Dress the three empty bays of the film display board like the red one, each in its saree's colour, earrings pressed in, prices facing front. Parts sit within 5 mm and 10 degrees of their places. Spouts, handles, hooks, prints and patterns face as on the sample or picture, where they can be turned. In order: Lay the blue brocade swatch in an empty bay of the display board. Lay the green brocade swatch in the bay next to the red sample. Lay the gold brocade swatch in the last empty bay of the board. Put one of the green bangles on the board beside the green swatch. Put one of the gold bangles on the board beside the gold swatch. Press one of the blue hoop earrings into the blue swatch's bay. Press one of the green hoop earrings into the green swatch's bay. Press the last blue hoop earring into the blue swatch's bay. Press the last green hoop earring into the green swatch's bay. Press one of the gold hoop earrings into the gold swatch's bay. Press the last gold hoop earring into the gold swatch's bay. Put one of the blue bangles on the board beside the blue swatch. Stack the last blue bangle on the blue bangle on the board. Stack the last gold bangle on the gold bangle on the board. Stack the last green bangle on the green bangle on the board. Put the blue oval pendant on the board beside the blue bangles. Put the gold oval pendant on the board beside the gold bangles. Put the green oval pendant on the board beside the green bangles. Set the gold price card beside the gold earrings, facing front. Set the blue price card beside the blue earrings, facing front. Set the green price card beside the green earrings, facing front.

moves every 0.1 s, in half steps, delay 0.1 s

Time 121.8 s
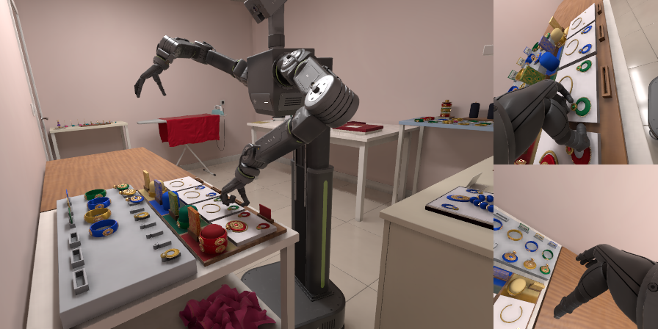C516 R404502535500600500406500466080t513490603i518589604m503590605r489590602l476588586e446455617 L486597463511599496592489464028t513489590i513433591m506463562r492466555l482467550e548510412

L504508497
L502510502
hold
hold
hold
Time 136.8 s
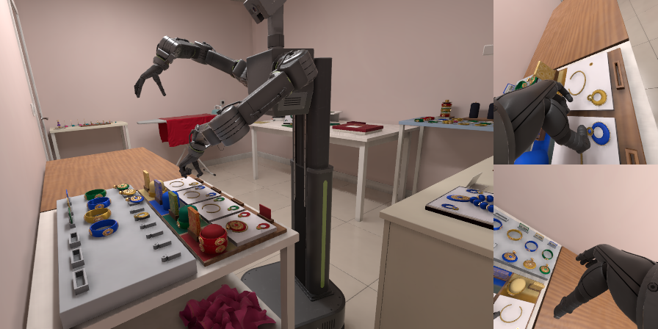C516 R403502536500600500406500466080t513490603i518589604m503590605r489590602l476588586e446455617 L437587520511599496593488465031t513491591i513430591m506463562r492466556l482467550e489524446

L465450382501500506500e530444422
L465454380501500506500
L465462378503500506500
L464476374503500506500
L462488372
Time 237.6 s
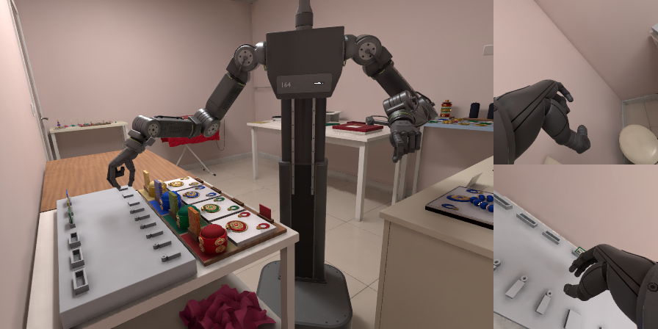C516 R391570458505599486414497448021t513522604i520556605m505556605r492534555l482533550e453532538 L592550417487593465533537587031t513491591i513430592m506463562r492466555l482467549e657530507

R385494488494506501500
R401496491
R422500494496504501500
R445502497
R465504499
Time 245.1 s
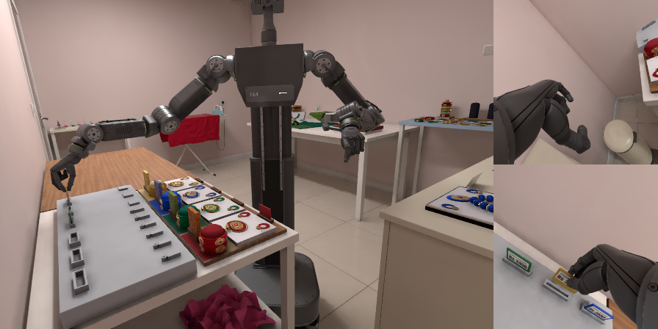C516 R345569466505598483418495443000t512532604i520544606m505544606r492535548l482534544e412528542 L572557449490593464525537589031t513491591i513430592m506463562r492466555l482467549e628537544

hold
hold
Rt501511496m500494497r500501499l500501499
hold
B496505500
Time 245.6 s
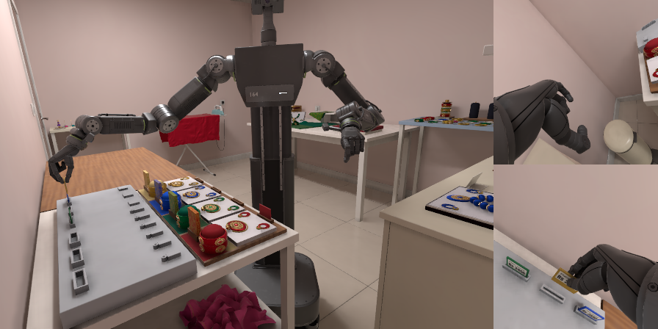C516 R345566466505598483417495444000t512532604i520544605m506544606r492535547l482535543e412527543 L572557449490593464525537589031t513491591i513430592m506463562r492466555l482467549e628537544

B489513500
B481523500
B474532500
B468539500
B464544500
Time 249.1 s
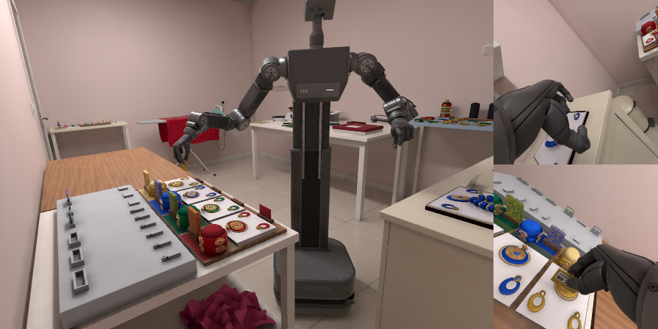C516 R431575542505598483417494444000t513532604i521543606m506544606r491536547l482535543e494541625 L630557488490593464525537589031t513491591i513430592m506463562r492466555l482467549e686538583

R547544565
R531550540t502512495i498495498
R515544518
R505534507
R501520504
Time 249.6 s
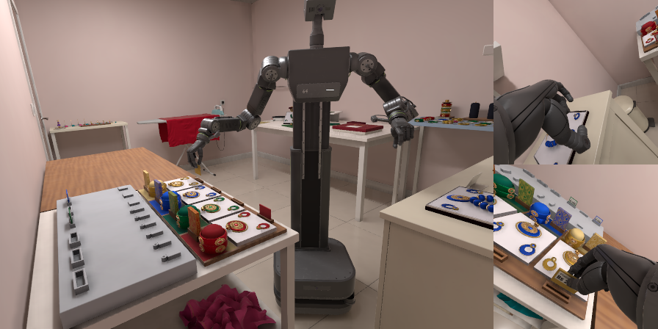C516 R439584553505598483417495444000t513533604i520544606m506544606r491536547l482535543e503542632 L630557488490593464525537589031t513491591i513430592m506463562r492466555l482467549e686538583

R500508502
hold
hold
hold
hold
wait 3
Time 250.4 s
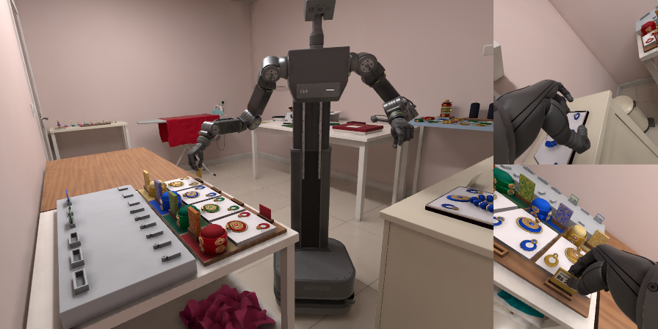C516 R439586553505598483417495444000t513533604i520544606m506544606r491536547l482535543e503542632 L630557488490593464525537589031t513491591i513430592m506463562r492466555l482467549e686538583

R498500500
hold
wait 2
R504502501495500507500
R507506503490500514500
R507516503
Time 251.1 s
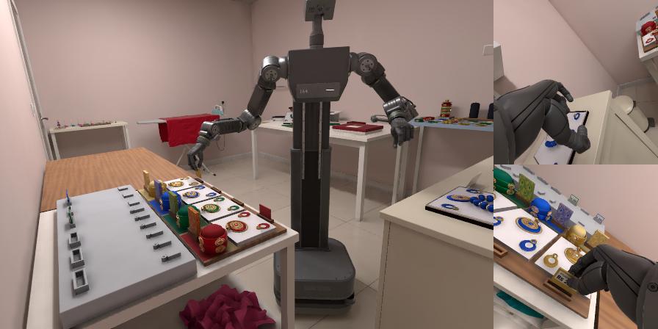C516 R438587553503598481418492444000t513533604i520544606m506544606r491536547l482535543e505543632 L630557488490593464525537589031t513491591i513430592m506463562r492466555l482467549e686538583

R505524503495502507500
R502526502
R500520500498500500500
R500512500
hold
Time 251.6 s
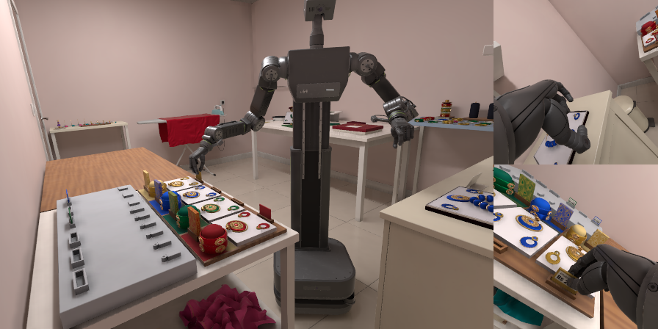C516 R439591553499598478418487445000t513533604i520544606m506544606r491536547l482535543e508544631 L630557488490593464525537589031t513491591i513430592m506463562r492466555l482467549e686538583

R500500502
hold
hold
R500500500t501508498i499496499m499495498
Rt500503499i500499499m500498499
Rt500499500i500501500m500501500
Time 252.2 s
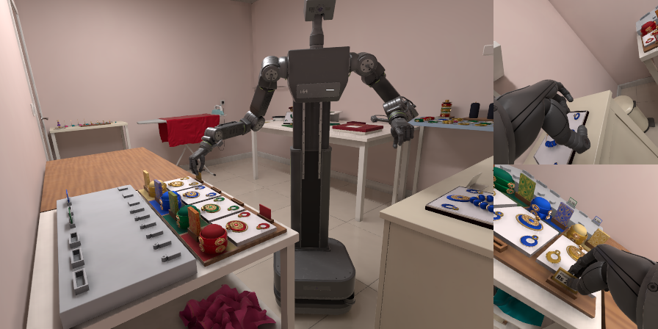C516 R439592553499598478418487445000t513532604i521544606m506544606r491536547l482535543e508544631 L630557488490593464525537589031t513491591i513430592m506463562r492466555l482467549e686538583

Rt500499500
R500500502t500498500i500502500m500502500
R500496502t500498500i500502500m500503500
R500470502t500494500i500508500m500507500r500499501l500500501
R495442497t500491500i500511500m500510499
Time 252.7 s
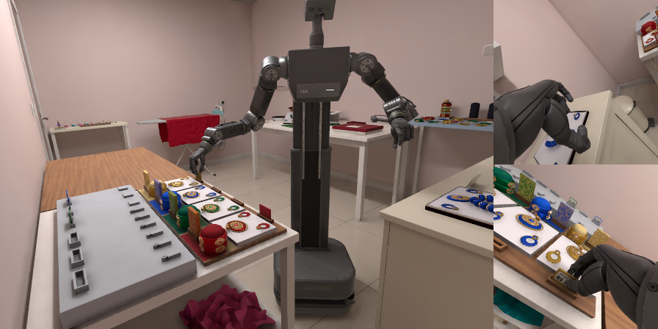C516 R439590553499598478418487445007t513529604i521548606m506548606r491536547l481535543e508544632 L630557488490593464525537589031t513491591i513430592m506463562r492466555l482467549e686538583

R469430483502500500500t500494500i499508499r500498505l501498504
R438436465502500498500r500499503l501497504
R409448452502500498500m499502500r500499506l501499505
R398458445503500495500l500500503
R396464444r500500504l500500502
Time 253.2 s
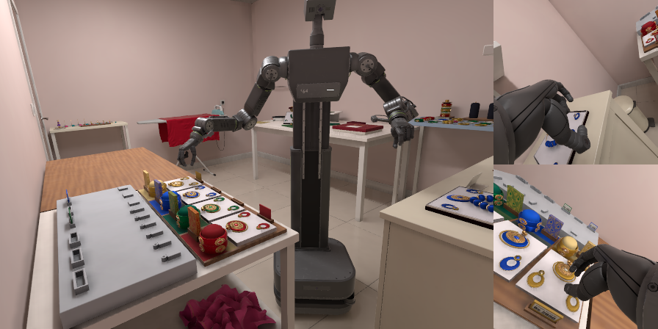C516 R425578546501598479418489444021t513523604i520556605m505556605r491534553l482533548e493540625 L630557488490593464525537589031t513491591i513430592m506463562r492466555l482467549e686538583

R396470442504500497500l500500501
R396476442502500498500l500500501
R396482442502500498500
R400488447502500498500
R409494452504500497500
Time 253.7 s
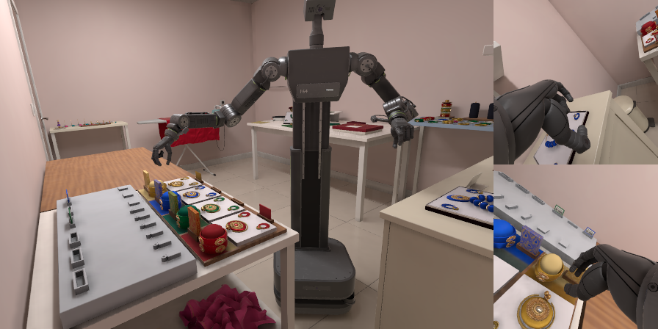C516 R402573532505598481418493444021t513523604i520556605m505556605r491534555l482533550e473531606 L630557488490593464525537589031t513491591i513430592m506463562r492466555l482467549e686538583

R423498460l501500500
R438500469502500500500
R458504480
R478508489
R491506495
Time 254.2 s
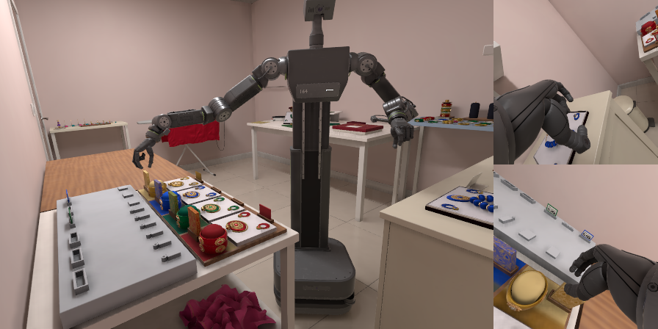C516 R389574526506598483418495443021t513523604i520556605m505556605r491534555l482533550e466523589 L630557488490593464525537589031t513491591i513430592m506463562r492466555l482467549e686537583

hold
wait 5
R504498501
hold
hold
hold
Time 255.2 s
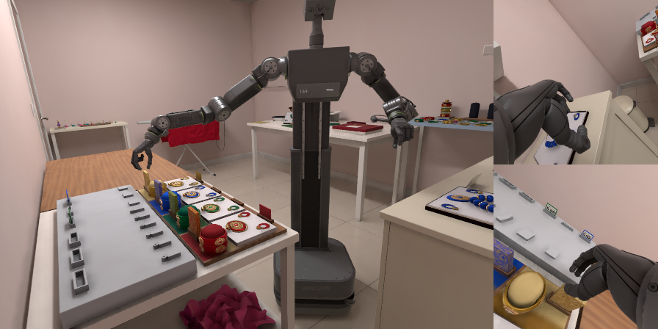C516 R389574525506598483418495443021t513523604i520556605m505556605r491534555l482533550e466523589 L630557488490593464525537589031t513491591i513430592m506463562r492466555l482467549e686537583

B502498500
B507491500
B515482500
B523473500
B529465500
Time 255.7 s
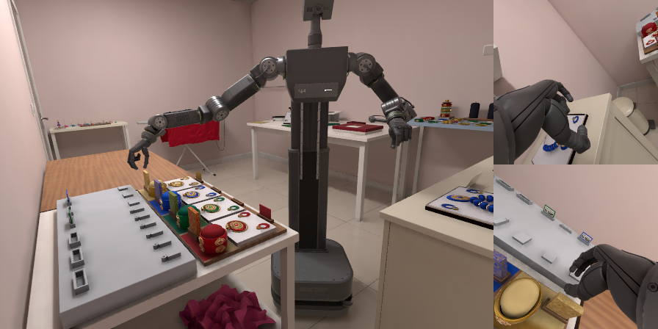C516 R383573521505598483418494444021t513523604i520556605m505556605r491534555l482533550e459523583 L624557483490593464525538589031t513491591i513430592m506463562r492466555l482467549e679537578

B534458499
B538454499
B540451500
B541450500
B540452499
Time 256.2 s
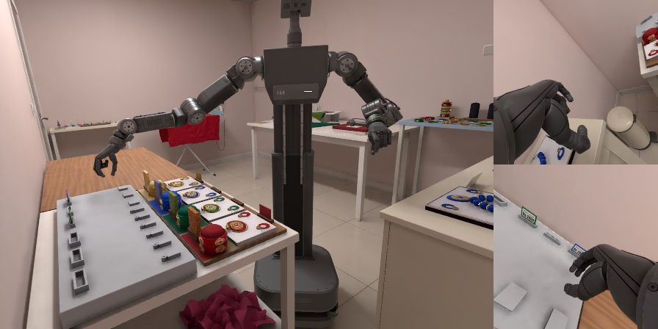C516 R354574502506598483418495444021t513523604i520556605m505556605r491534555l482533550e431523565 L595557464490593464525537589031t513491591i513430592m506463562r492466555l482467549e651538560

B538455499
B534459500
B528466500
B521474500
B514483500
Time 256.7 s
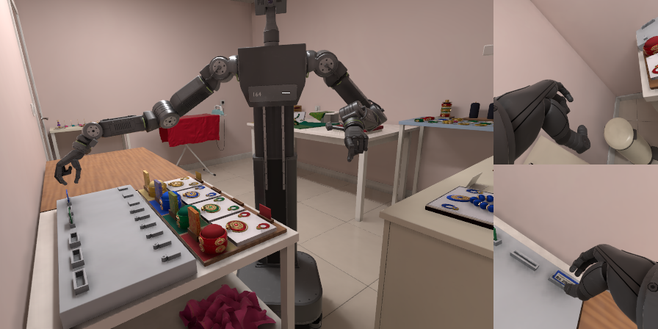C516 R331575487506598483417495444021t513523604i520556605m505556605r491534555l482533550e409523551 L572557449491593464525537589031t513491591i513430592m506463562r492466555l482467549e630537545

B507492500
hold
hold
hold
hold
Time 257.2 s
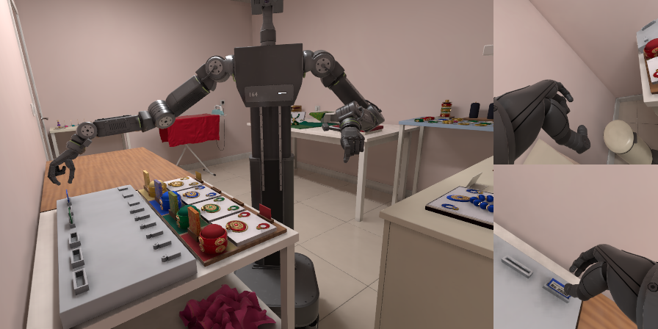C516 R330574487505598483418495444021t513523604i520556605m505556605r491534555l482533550e407523550 L572557448490593464525537589031t513491591i513430592m506463562r492466555l482467549e627537543

hold
hold
hold
hold
hold
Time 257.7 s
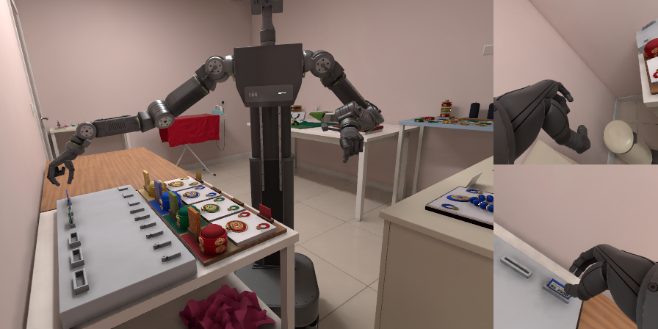C516 R330574486506598483417495444021t513523604i520556605m505556605r491534555l482533550e407523549 L571557448490593464525537589031t513491591i513430592m506463562r492466555l482467549e627537543

hold
hold
hold
hold
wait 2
R505532505t500502500i500499500m500498500
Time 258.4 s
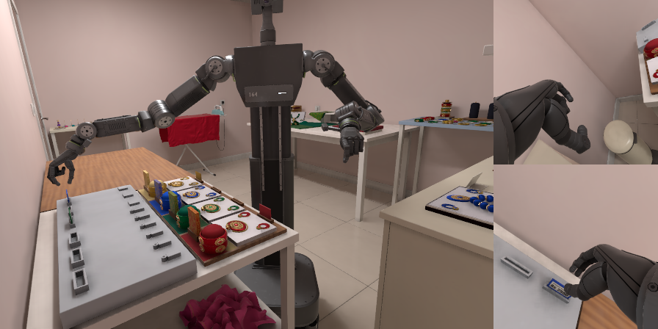C516 R330574486506598483417495444021t513523604i520556605m505556605r491534555l482533550e407523549 L571557448490593464525537589031t513491591i513430592m506463562r492466555l482467549e627537543

R505562507t500504500i500497500m500496500
R507564505m500495500
R505540503t500503500i500496500m500495500
R502516502t500503500i500496500m500495500
Rt500503500m500495500
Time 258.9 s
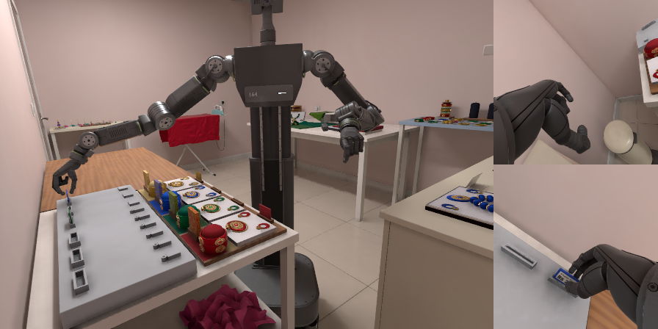C516 R330585487506598483417495444011t513527604i520551605m505550605r491534555l482533550e409525545 L571557448490593464525537589031t513491591i513430592m506463562r492466555l482467549e627537543

Rt500503500i500496500m500495500
R502498502t500503500i500496500m500495500
Rt499503500i500496500m500495500
Rt499503500i500496500m500499500
Rt500504500i500496500
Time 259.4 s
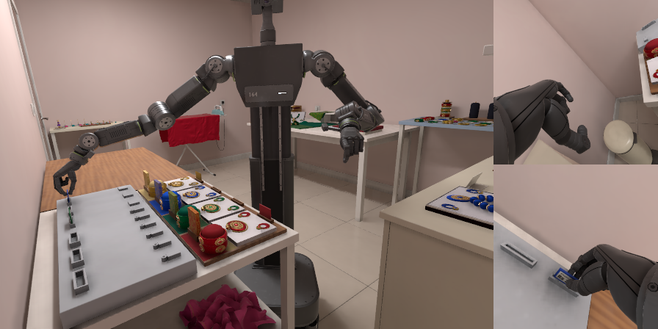C516 R330585487506598483417495444002t513531604i520546605m505545606r491534555l482533550e409524545 L571557448490593464525537589031t513491591i513430592m506463562r492466555l482467549e627537543

Rt500499500m500498499
Rt501504499i500499499m500495498
Rt501508497i499497498m500493497r500500498l500500498
Rt501512496i499496498m499493497
Rt501511496r500500497
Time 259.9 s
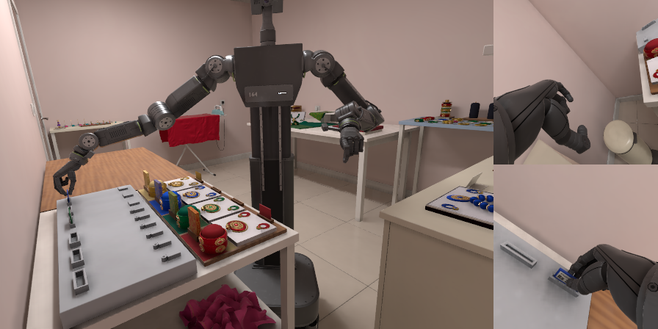C516 R330585487506598483417495444000t513533604i520545605m505544605r491534554l482533548e409524545 L571557448490593464525537589031t513491591i513430592m506463562r492466555l482467549e627537543

Ri499496498m499493497l501500498
Rr500500498
R502496502r500500498l501500498
R502488502r500500498l500500498
R502476502
R502458502i499496499r500500498l500500498
R502440502
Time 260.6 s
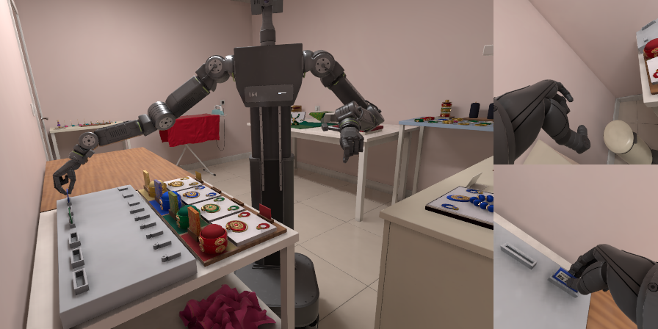C516 R330583487506598483417495444000t513533604i520544604m506544606r492534550l482533545e408525547 L571557448490593464525537589031t513491591i513430592m506463562r492466555l482467549e627537543

R502412502
R503402504i499495498r500501498l500501499
R503428504
R502464502
hold
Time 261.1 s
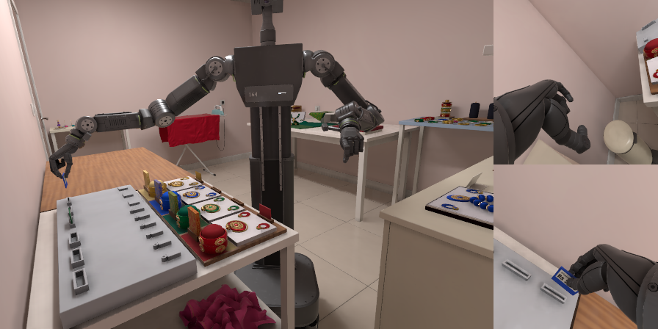C516 R330567487505598483417495444000t513533604i520545605m506543605r492535548l482534543e406522553 L571557448490593464525537589031t513491591i513430592m506463562r492466555l482467549e627537543

hold
hold
B499501500
B495506500
B488515500
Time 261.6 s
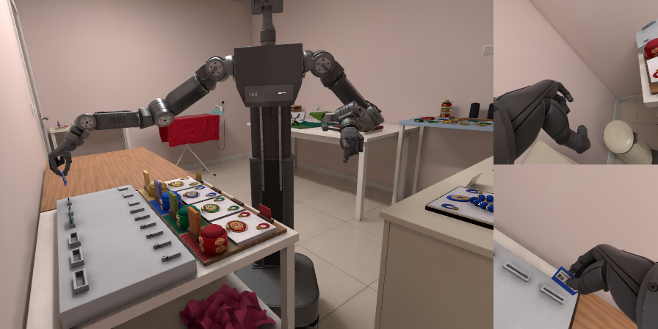C516 R331566487506598483417495444000t513533604i520545605m506543605r492535548l482534543e407522554 L571557448490593464525537589031t513491591i513430592m506463562r492466555l482467549e628537544

B480525500
B473533499
B467540499
B463545499
B460548500
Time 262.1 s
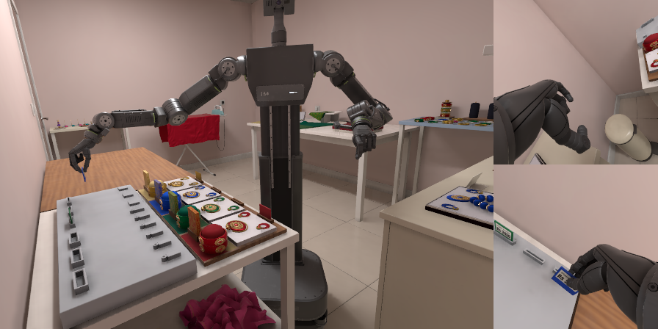C516 R349566500505598483417495444000t513533604i520545605m506543605r492535548l482534543e427522568 L589557460490593464525537589031t513491591i513430592m506463562r492466555l482467549e649537557

B459550500
B460549499
B462547499
Rt499510496r500501499l500501500 B466542500
B471536500
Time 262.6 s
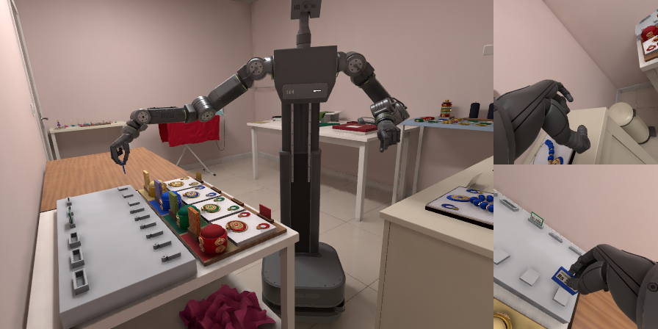C516 R377566519505598483417495444000t513533604i520545605m506543605r492535548l482534543e455522586 L617557479490593464526537589031t513491591i513430592m506463562r492466555l482467549e676538575

B477529499
B483520499
B491510500
hold
hold
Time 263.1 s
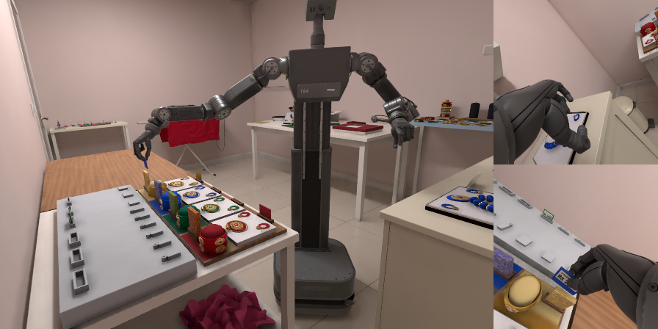C516 R390565528505598483417494444000t513532604i520545605m506543605r492535547l482535543e465522593 L630557487490593464526538589031t513491591i513430592m506463562r492466555l482467549e686537582

hold
hold
hold
hold
hold
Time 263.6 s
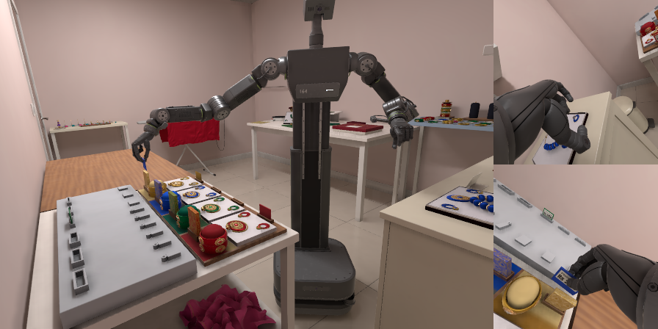C516 R389566527505598483417495444000t513532604i520545605m506543605r492535547l482535543e465522593 L629557487490593464526537589031t513491591i513430592m506463562r492466555l482467549e686537581

hold
hold
hold
hold
R522488501
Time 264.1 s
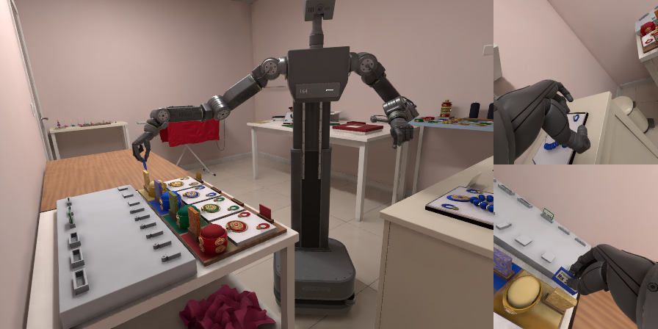C516 R389566527506598483417495444000t513532604i520545605m506543605r492535547l482535543e465522593 L629557486490593464526537589031t513491591i513430592m506463562r492466555l482467549e686537581

R544480497
R578484492
R606496489
R623512487
R630522488
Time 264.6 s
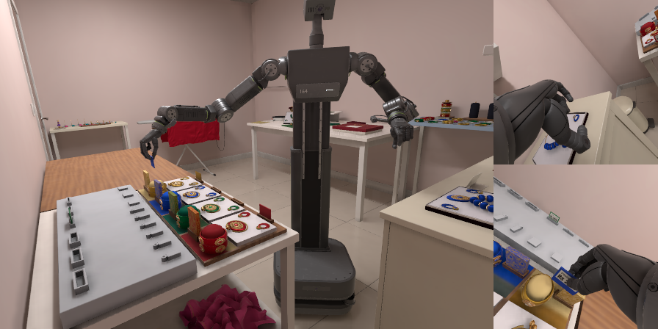C516 R403565525505598483417495444000t513532604i520545605m506543605r492535547l482535543e471529603 L629557487490593464526537589031t513491591i513430592m506463562r492466555l482467549e686537581

R629528486
R629530486
R631530485
R631530485
R631530485
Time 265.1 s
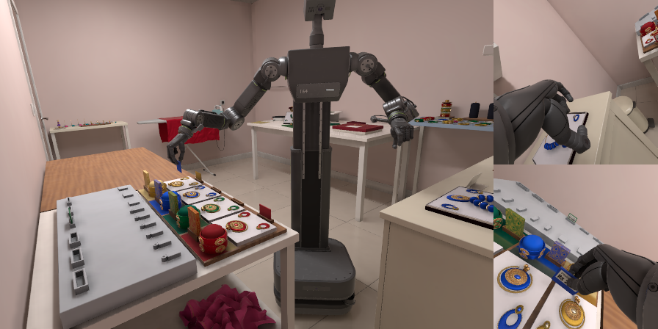C516 R431571522505598483417494444000t513532604i520545605m506543605r492535547l482535543e485541609 L629557487490593464526537589031t513491591i513430592m506463562r492466555l482467549e686538581

R629530486
R623528487
R611530486500498498500
R584538491
R554548496
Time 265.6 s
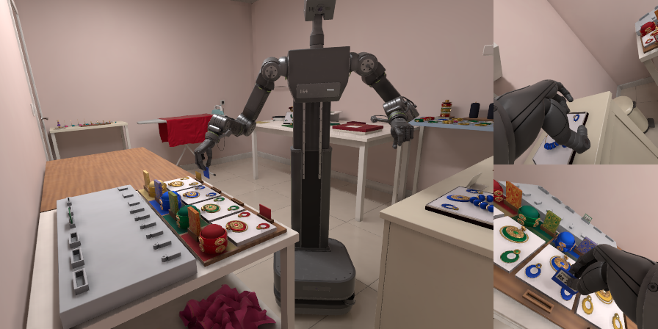C516 R458578519505598483417495444000t513532604i520545605m506543605r492535547l482535543e499549611 L629557487490593464526537589031t513491591i513430592m506463562r492466555l482467549e686538581

R528544498
R510534500
R502520502
hold
hold
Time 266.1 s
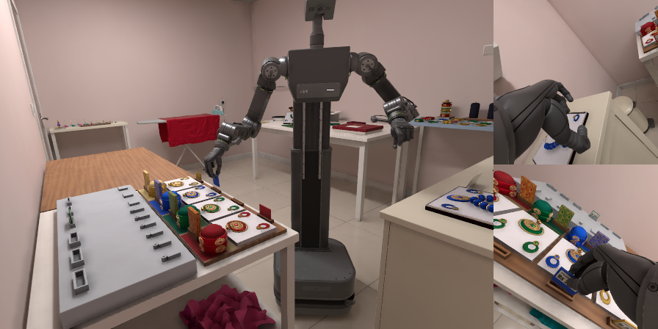C516 R463586518506598483418495444000t513532604i520545605m506543605r492535547l482535543e502550611 L629557487490593464526537589031t513491591i513430592m506463562r492466555l482467549e686538581

hold
hold
hold
R498498502
R496498503
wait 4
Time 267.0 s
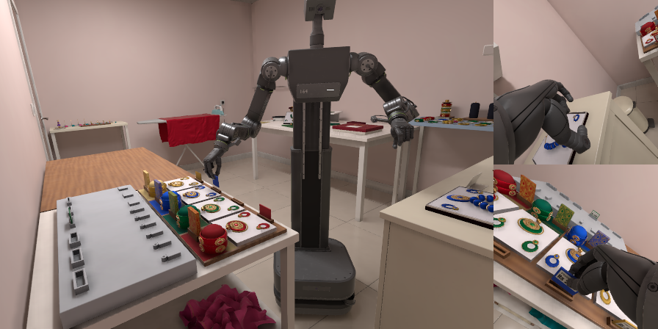C516 R462586518506598483418495444000t513532604i520545605m506543605r492535547l482535543e502550611 L629557487490593464526537589031t513491591i513430592m506463562r492466555l482467549e686538581

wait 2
R500504502499492506500e491494509
R501508504500486512500
R501518504500488512500
R503526504
R502526502500498502500
R500522502
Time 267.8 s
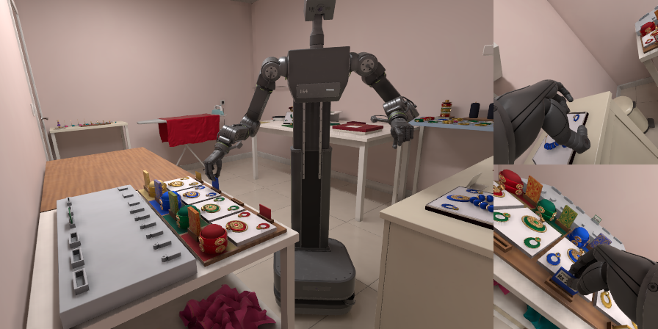C516 R462589519501599483422490438000t513532604i520545605m506543605r492535547l482535543e502549613 L629557487490593464526537589031t513491591i513430592m506463562r492466555l482467549e686538581

hold
hold
R500500502
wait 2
R500500502t500505498i500498499m500497498
Rt500501500i500499500m500499500
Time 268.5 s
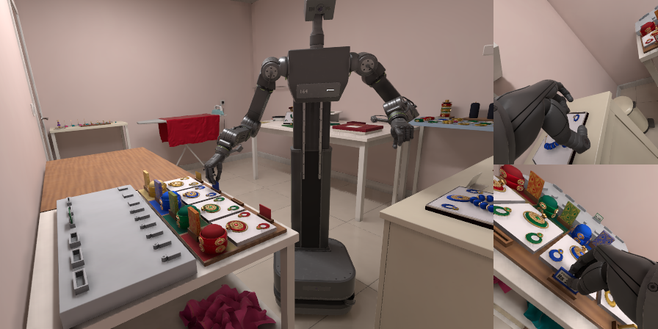C516 R462592519501599483422490438000t513532604i520545605m506543605r492535547l482535543e502550613 L629557487490593464526537589031t513491591i513430592m506463562r492466555l482467549e686538581

Rt500499500i500501500m500501500
R500500502t500499500i500502500m500502500
Rt500498500i500503500m500503500
R500494502t500497500i500503500m500503500
R500468502t500492500i500508500m500511500r500500502l500499502
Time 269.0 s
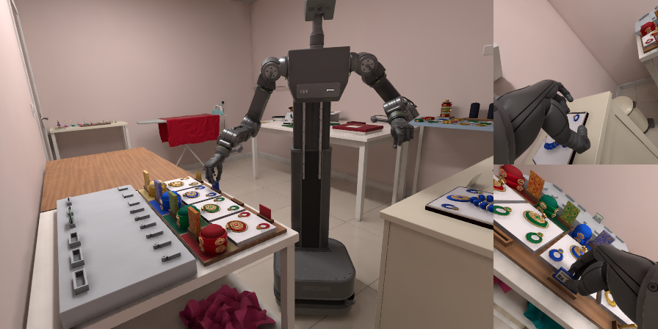C516 R462592519501599483422490438004t513530604i520547605m506546606r492535547l482535543e502550613 L629557487490593464526537589031t513491591i513430592m506463562r492466555l482467549e686538581

R496442499i500508500r500499503l501498503
R473432480500502498500t500495500r500498507l501498505
R445436458r500499505
R422448441499504496500l500500503
R410456433r500500502
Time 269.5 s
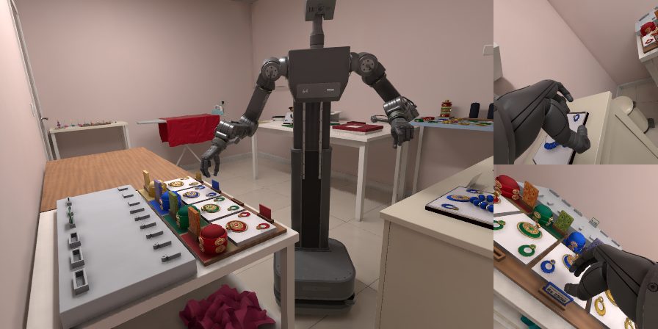C516 R457580514502599483421491439020t513523604i520555605m506556606r492534553l482533548e494548606 L630557487490593464526537589031t513491591i513430592m506463562r492466555l482467549e686538581

R406464430500504498500l500500501
R406468430500506498500r500500502l500500501
R406474430498506498500
R408480430497506496500
R410488433
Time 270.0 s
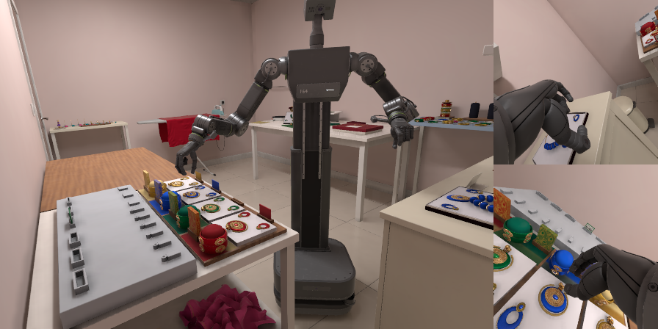C516 R436574498504599483419493442021t513522604i520556605m506557606r492534556l482533550e483541586 L629557487490593464526537589031t513491591i513430592m506463562r492466555l482467549e686538581

R417492438500504498500
R431498450
R447500460500504500500
R465506473
R479508485
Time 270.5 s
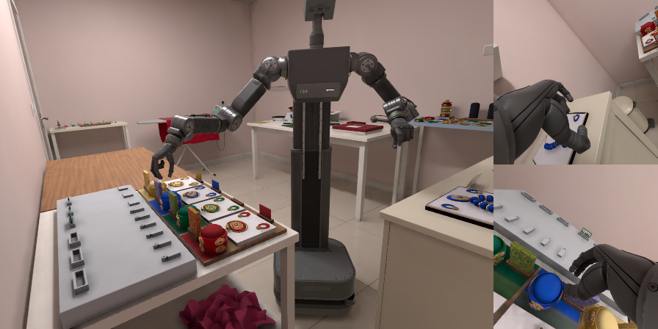C516 R420573486506598483417495444021t513522604i520556605m506557606r492534556l482533550e478532569 L629557486490593464526537589031t513491591i513430592m506463562r492466555l482467549e686537582

R491508493
R498502498
hold
hold
hold
hold
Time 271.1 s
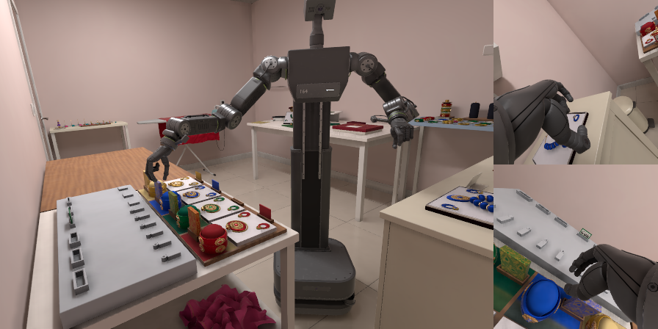C516 R418574484505598483417495445021t513522604i520556605m506557606r492534556l482533550e478531567 L629557487490593464526537589031t513491591i513430592m506463562r492466555l482467549e686537582

hold
R504498501
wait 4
B504495500
B511487500
B519477500
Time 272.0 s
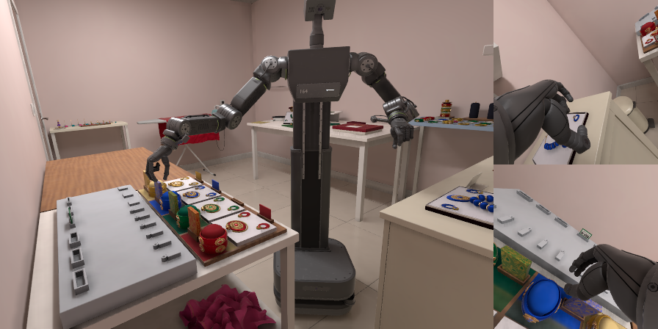C516 R418573484505598483417494445021t513522604i520556605m506557606r492534556l482533550e476531565 L629557486490593464525538589031t513491591i513430592m506463562r492466555l482467549e683537580

R491508497 B526468500
B532461501
B537456501
B539452500
B541450500
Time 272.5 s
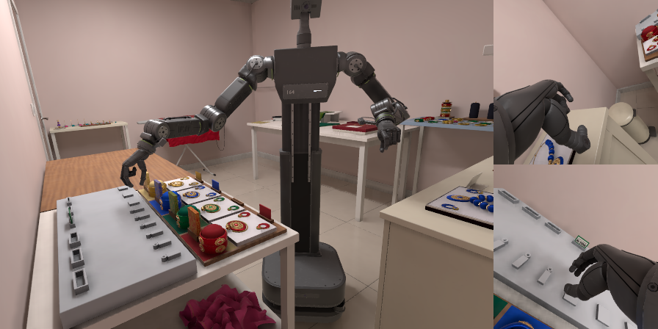C516 R395574468505598483417495444021t513522604i520556605m506557606r492534556l482533550e452531549 L607557471490593464525537589031t513491591i513430592m506463562r492466555l482467549e660538564

B541451501
B539453501
B535457500
B531462500
B525469500
